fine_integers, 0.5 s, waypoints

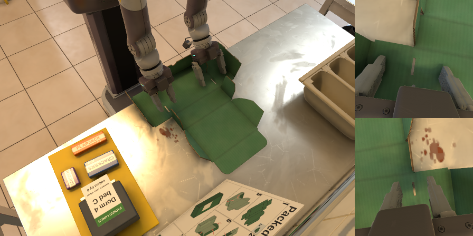R 473 -113 58, 45 6 -89, 3 -100 -6, 44. L 458 113 21, 60 0 -80, -1 -100 0, 93. Base. Camera 839 -371 776, -36 31 -88, 60 80 4
47306,-11343,5841,-29978,-200,-7089,4421,45795,11346,2055,29752,-102,10009,9337,0,0,0

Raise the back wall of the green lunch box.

56186,-11540,4763,-30115,62,-8904,3021,45595,11309,857,29776,-127,9987,9400,-21,30,0
